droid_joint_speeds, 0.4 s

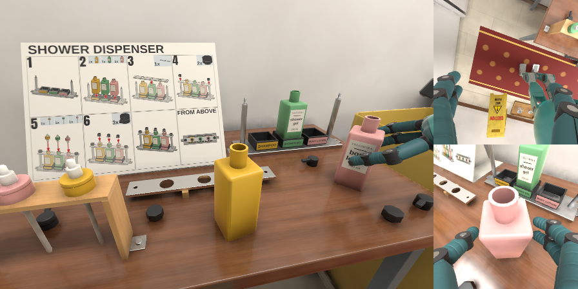R joints 58 113 -107 120 -96 -22 -93, 362 -449 79, 75 29 -59, 37 -93 1, 79, tips 0 -49 145, 12 48 146, -12 48 146. L joints 65 93 -21 111 -69 115 -47, 343 380 352, 0 0 -100, 0 -100 0, 126, tips 0 75 145, 12 -74 147, -12 -74 147. Torso joints 480. Base. Head -27 27. Camera 190 -42 264, 79 -40 -45, -45 -89 0

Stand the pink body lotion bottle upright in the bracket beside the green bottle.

[0.16, 0.11, 0.21, 0.11, 0.48, 0.75, -0.29, 0.40, 0.000, 0.000, 0.000, 0.000, 0.000, 0.000, 0.000, 0.000, 0.000, 0.00, 0.00, 0.00, 0.00, 0.00, 0.00, 0.00, 0.00, 0.000, 0.000, 0.000, 0.000, 0.000, 0.000, 0.000, 0.000, 0.000, 0.000, 0.000, 0.000, 0.000, 0.00, 0.00]
